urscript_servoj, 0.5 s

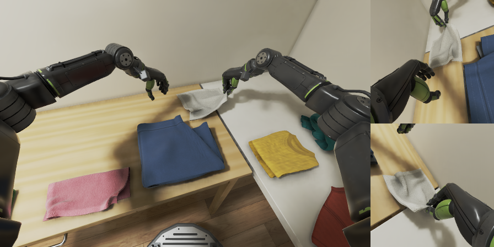R joints 82 30 -81 50 101 -52 -34, 686 -193 906, 8 3 -100, 70 71 7, 0, tips 16 36 125, 22 50 126, 2 49 126, -13 47 122, -28 49 109. L joints 90 33 -91 73 93 -51 -8, 624 115 936, 3 1 -100, -68 73 -1, 44, tips 15 -17 124, 21 -76 125, 4 -77 126, -12 -77 122, -28 -78 109. Torso joints 379. Base. Head 0 49. Camera 103 0 1345, 66 0 -75, 0 -100 0
servoj([1.4316, 0.5237, -1.4060, 0.8694, 1.7579, -0.9157, -0.5872]) # right
rq_move(255) # right
set_thumb([0.016, 0.036, 0.125]) # right
set_index([0.022, 0.050, 0.126]) # right
set_middle([0.002, 0.049, 0.126]) # right
set_ring([-0.013, 0.047, 0.122]) # right
set_little([-0.028, 0.049, 0.109]) # right
servoj([1.5678, 0.5722, -1.5829, 1.2768, 1.6295, -0.8979, -0.1447]) # left
rq_move(137) # left
set_thumb([0.015, -0.017, 0.124]) # left
set_index([0.021, -0.076, 0.125]) # left
set_middle([0.004, -0.077, 0.126]) # left
set_ring([-0.012, -0.077, 0.122]) # left
set_little([-0.028, -0.078, 0.109]) # left
set_torso([0.379])
set_base([0.000, 0.000, 0.0000])
set_head([0.0014, 0.8516])

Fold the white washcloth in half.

servoj([1.4340, 0.5218, -1.4017, 0.8526, 1.7613, -0.9310, -0.6082]) # right
set_thumb([0.020, 0.076, 0.105]) # right
set_index([0.018, 0.029, 0.115]) # right
set_middle([0.005, 0.039, 0.120]) # right
set_little([-0.027, 0.049, 0.109]) # right
rq_move(136) # left
set_ring([-0.012, -0.077, 0.121]) # left
set_base([0.000, 0.000, -0.0001])
set_head([-0.0004, 0.8516])
